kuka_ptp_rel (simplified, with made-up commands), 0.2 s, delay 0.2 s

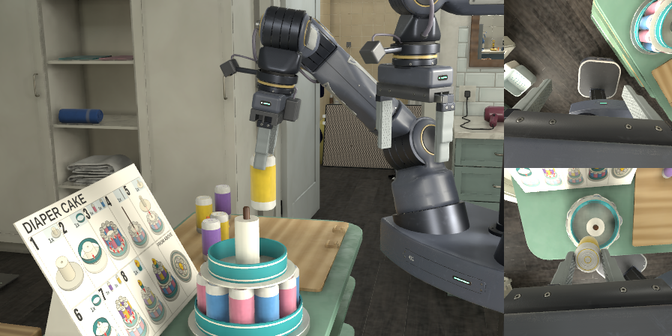R joints -1 44 51 69 -57 98 92, 529 -79 327, 12 -13 -98, -70 -71 0, 40. L joints -23 13 -1 85 -18 90 24, 416 162 375, 0 0 -100, 0 -100 0, 110. Torso joints 576. Base. Camera 1102 884 576, -48 -85 -23, -87 50 -2

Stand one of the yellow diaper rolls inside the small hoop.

R: PTP_REL {A1 -0.06, A2 0.12, A3 -0.08, A4 -0.08, A5 -0.04, A6 -0.06, A7 -0.01}
R: GRIP(32.2)
